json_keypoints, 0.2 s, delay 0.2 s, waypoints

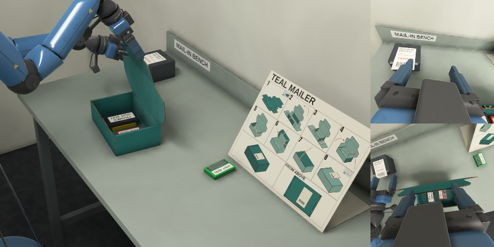R 588 14 303, 49 5 -87, 11 -99 0, 94. L 655 265 157, 91 3 -40, 4 -100 3, 94. Base. Camera 201 -1545 1055, 28 79 -54, 94 -33 1
{"right": {"points": [529.4, 7.8, 408.2, 581.3, 70.9, 303.5, 594.0, -42.2, 303.5]}, "left": {"points": [545.5, 261.5, 205.1, 657.8, 207.9, 158.4, 652.8, 321.8, 154.9]}, "base": [0.0, 0.0, 0.000]}

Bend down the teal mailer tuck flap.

{"right": {"points": [494.3, 4.4, 342.5, 544.9, 67.5, 237.1, 557.6, -45.7, 237.0]}, "left": {"points": [548.7, 261.8, 204.7, 660.3, 208.4, 156.5, 655.3, 322.3, 153.4]}, "base": [0.6, 0.0, 0.000]}
